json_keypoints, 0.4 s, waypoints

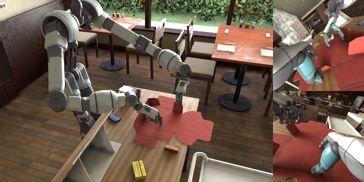R 696 -248 22, 4 34 -94, 99 -15 -1, 60, tips 21 3 153, 22 114 155, 9 54 93. L 828 -70 68, 4 -29 -96, -8 95 -29, 24, tips 23 -28 131, 25 -90 135, 8 -54 93. Base. Camera 1056 -1509 1111, -30 78 -54, 94 35 -1
{"right": {"points": [690.5, -288.9, 135.1, 656.0, -242.0, 22.7, 735.6, -253.7, 22.2], "thumb": [21.3, 3.1, 153.3], "index": [21.7, 113.8, 154.7], "middle": [8.6, 54.2, 92.8]}, "left": {"points": [822.7, -35.4, 182.6, 825.9, -49.0, 61.4, 829.5, -91.0, 74.2], "thumb": [23.5, -27.8, 131.4], "index": [24.9, -90.4, 135.0], "middle": [8.4, -54.1, 93.3]}, "base": [0.0, 0.0, 0.000]}

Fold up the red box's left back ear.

{"right": {"points": [686.7, -286.6, 115.0, 654.0, -241.1, 1.2, 735.1, -252.1, 3.0], "thumb": [16.1, 1.9, 153.1], "index": [21.8, 112.9, 154.7], "middle": [8.6, 54.1, 93.1]}, "left": {"points": [821.0, -87.6, 173.6, 825.4, -101.4, 52.3, 830.5, -144.1, 65.7], "thumb": [24.5, -26.8, 134.4], "index": [24.7, -91.3, 135.2]}, "base": [0.0, -0.1, -0.001]}
